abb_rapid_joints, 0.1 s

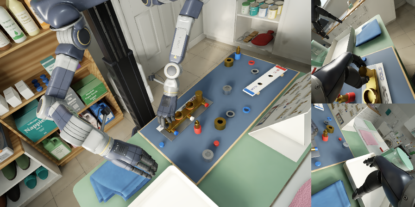R joints 66 59 -67 80 73 -72 -32, 542 -338 190, 0 0 -100, 82 57 0, 96, tips 15 -12 123, 21 106 124, 4 106 125, -13 107 122, -28 104 102. L joints -7 97 -143 86 38 -7 77, 414 -107 82, 0 1 -100, -34 94 1, 27, tips 16 -25 124, 23 -67 125, 5 -67 125, -10 -43 56, -22 -41 51. Torso joints 706. Base. Camera 894 -388 780, -62 33 -71, 64 74 -22
T_ROB_R: MoveAbsJ [65.5,58.7,-66.7,80.2,73.4,-72.4,-32.1], vmax, fine, tool0;
T_ROB_R: g_MoveTo 96.0;
T_ROB_R: Set_thumb [15.0,-12.0,123.1];
T_ROB_R: Set_index [21.1,105.6,124.2];
T_ROB_R: Set_middle [4.0,106.3,125.3];
T_ROB_R: Set_ring [-12.5,106.7,121.6];
T_ROB_R: Set_little [-28.1,104.4,102.2];
T_ROB_L: MoveAbsJ [-6.5,97.0,-143.0,85.7,37.7,-6.8,77.2], vmax, fine, tool0;
T_ROB_L: g_MoveTo 26.7;
T_ROB_L: Set_thumb [15.7,-25.2,124.1];
T_ROB_L: Set_index [23.5,-67.0,125.3];
T_ROB_L: Set_middle [4.8,-66.8,124.9];
T_ROB_L: Set_ring [-10.4,-43.2,55.6];
T_ROB_L: Set_little [-21.9,-41.3,50.9];
Set_torso [706.3];
Set_base [0.0,0.0,0.0];

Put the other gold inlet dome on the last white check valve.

T_ROB_R: MoveAbsJ [65.5,58.7,-66.8,80.2,73.3,-72.3,-32.0], vmax, fine, tool0;
T_ROB_R: Set_thumb [14.9,-12.0,123.1];
T_ROB_L: MoveAbsJ [-7.6,97.7,-146.3,81.5,19.6,5.2,88.0], vmax, fine, tool0;
T_ROB_L: g_MoveTo 11.9;
T_ROB_L: Set_thumb [18.1,-61.0,109.2];
T_ROB_L: Set_index [20.9,-47.6,118.3];
T_ROB_L: Set_middle [5.1,-49.0,117.1];
T_ROB_L: Set_ring [-10.1,-42.7,55.6];
T_ROB_L: Set_little [-21.4,-41.3,50.8];
Set_base [0.0,0.1,0.0];
